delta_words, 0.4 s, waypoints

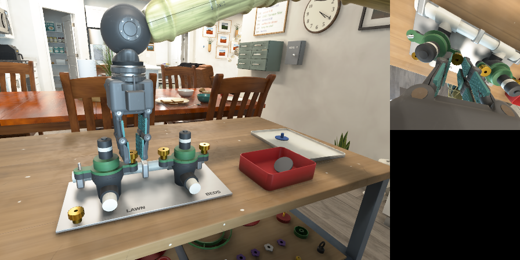R -125 188 429, 0 100 0, 87 0 50, 23. Camera 1105, 1 31 95, 100 -4 0

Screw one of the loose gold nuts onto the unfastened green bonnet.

R left 3 near 2 cw 13 open 15
